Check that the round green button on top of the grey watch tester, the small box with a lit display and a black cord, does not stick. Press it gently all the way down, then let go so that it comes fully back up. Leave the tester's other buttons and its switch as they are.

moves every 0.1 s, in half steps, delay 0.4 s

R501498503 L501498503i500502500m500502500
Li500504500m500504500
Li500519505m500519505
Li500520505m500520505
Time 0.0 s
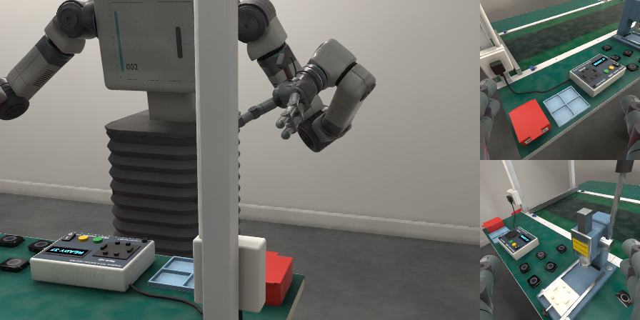C514 R333540520552535422416510447126t500425646i512574647m488574647e321553654 L507545494434546440438512578126t500575645i512426647m488426647e553567608

Li500520504m500520504
Li500521502m500521502
Li500521501m500521501
Li500521500m500521500
Li500520498m500520498
Li500520497m500520497
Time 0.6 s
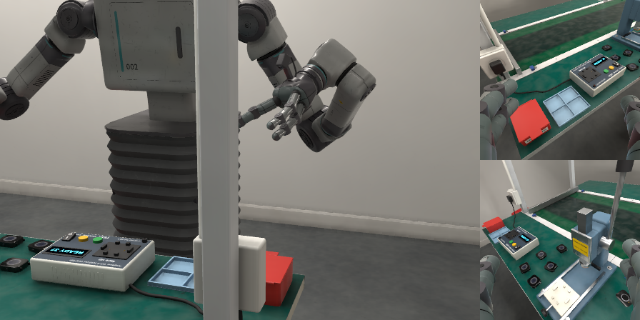C514 R333540520552535422416510447126t500425646i512574647m488574647e321553654 L507545494434546440438512578110t500575646i512448651m488448651e553567608

Li500520496m500520496
Li500519494m500519494
Li500519493m500519493
Li500518492m500518492
Li500517491m500517491
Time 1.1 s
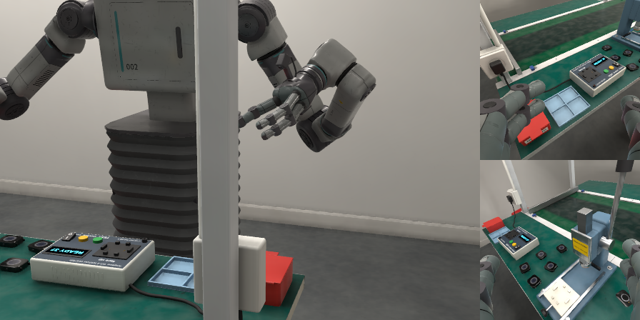C514 R333540520552535422416510447126t500425646i512574647m488574647e321553654 L507545494434546440438512578077t500575645i512482650m488482650e553567608

Li500516490m500516490
L501494503i500513490m500513490
Li500509491m500509491
Li500506492m500506492
Li500504493m500504493
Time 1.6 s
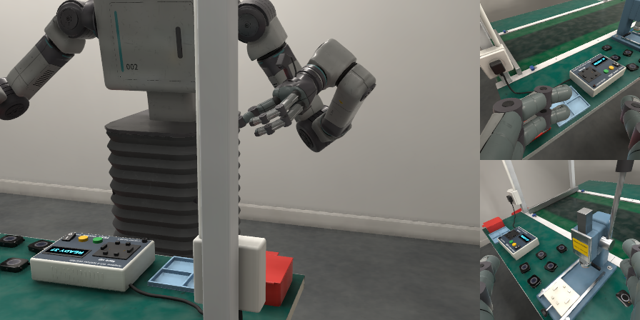C514 R333540520552535422416510447126t500425646i512574647m488574647e321553654 L507545494434546440438512578052t500575645i512506639m488506639e553567608

Li500504493m500504493
L497498501i500503494m500503494
L484500497503498499500i500503494m500503494
L465504490506496496500i500502494m500502494
L447510482510492493500i500501494m500501494
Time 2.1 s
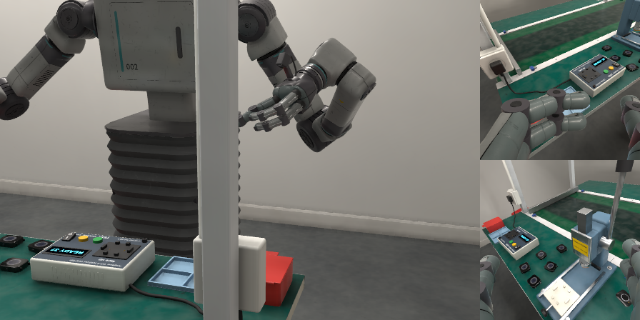C514 R333540520552535422416510447126t500425646i512574647m488574647e321553654 L507544494434546440438512578039t500575646i512519625m488519625e553567608

L431516477516490490500i500501494m500501494e507492446
L421520476521486488500i500501494m500501494e503488427
L417526474525484485500i500501494m500501494e499486413
L421528476525484483500i500500494m500500494e489484406
L426530479527484484500i500500494m500500494e475486407
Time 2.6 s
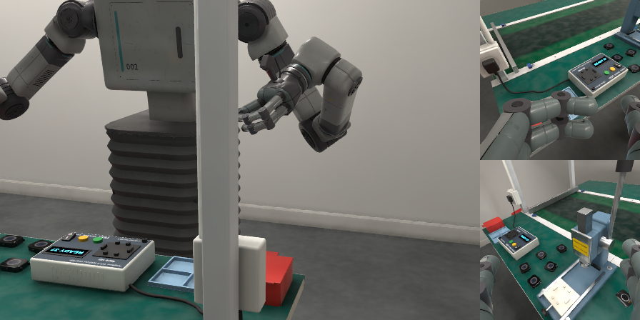C514 R333540520552535422415510447126t500425646i512574647m488574647e321553654 L498546491438552441435510576036t500575645i512522617m488522617e554567604

R501496503 L431530481525484485500i500500494m500500494e462490412
L431534481525482485500i500500494m500500494e449492415
L431540481526482486500i500500494m500500494e438494420
L430544480526484486500i500499494m500499494e427496429
L430554480525486485500i500499494m500499494e437486431
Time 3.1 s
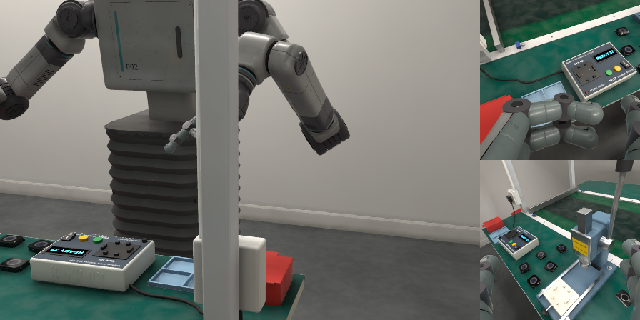C514 R333540520552535422415510447126t500425646i512574647m488574647e321553654 L476556484457574448425503566035t500575646i512523607m488523607e549563577

L433560482522486486500e459470432
L445562485518488489500e469472448
L459558488512492493500
L473548492
L480538495
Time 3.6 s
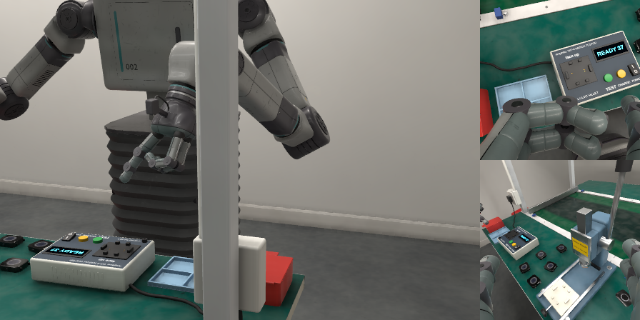C514 R333540520552535422415510447126t500425646i512574647m488574647e321553654 L457570478476589462416500555036t500575645i512522598m488522598e534559558

L488528497
L494518499
hold
hold
L502496501
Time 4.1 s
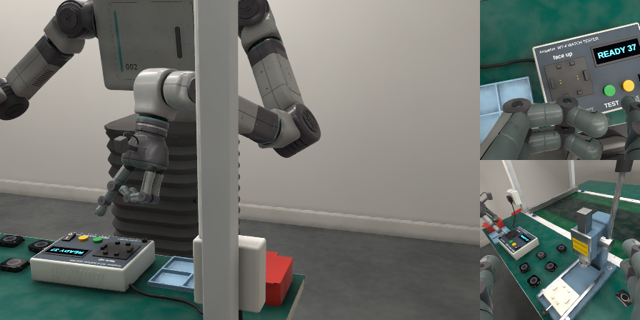C514 R333540520552535422416510447126t500425646i512574647m488574647e321553654 L450582476480592466414500551037t500575645i512522597m488522597e529558555

L502498501
L500500500
L499506497
L497514492
L497522492
L498524495
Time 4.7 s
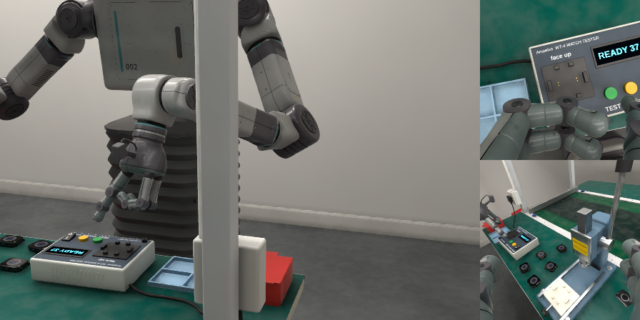C514 R333540520552535422416510447126t500425646i512574647m488574647e321553654 L449584476480592466414500552037t500575645i512522597m488522597e529559555

L501520498
L502516501
L501512503e507494494
L502510501e511490492
L502508501e505494494
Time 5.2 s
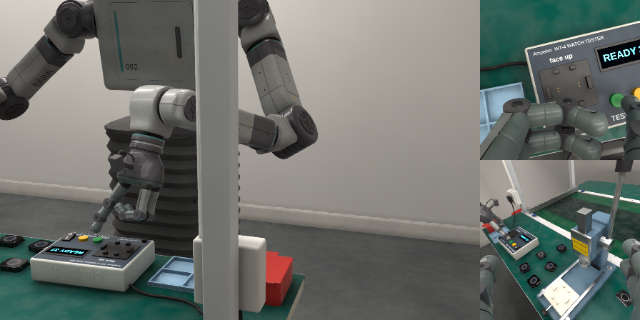C514 R333540520552535422416510447126t500425646i512574647m488574647e321553654 L448590474480592466414500552037t500575645i512522597m488522597e528559556

L502508501
L502508501
L502508501
hold
hold
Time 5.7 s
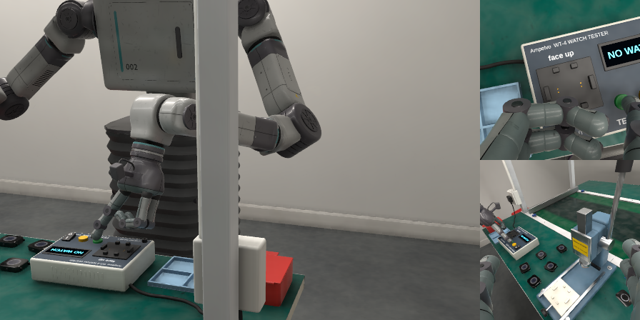C514 R333540520552535422416510447126t500425646i512574647m488574647e321553654 L448593474479592466414500552037t500576645i512522597m488522597e530558555

L501504503
L501496503
L501484503
L501468503
L502456501
L502452501
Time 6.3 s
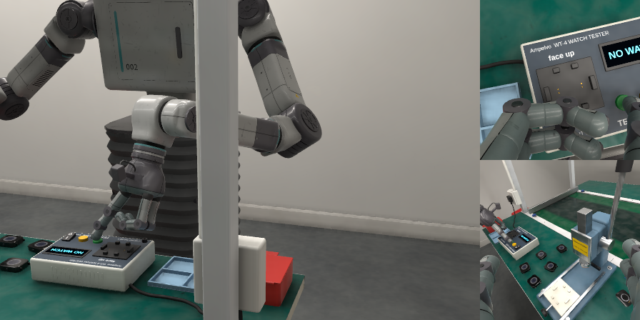C514 R333540520552535422416510447126t500425646i512574647m488574647e321553654 L448593474478592467414499552038t500576645i512522597m488522597e530558555

L502456501
L502472501
hold
L501496503
hold
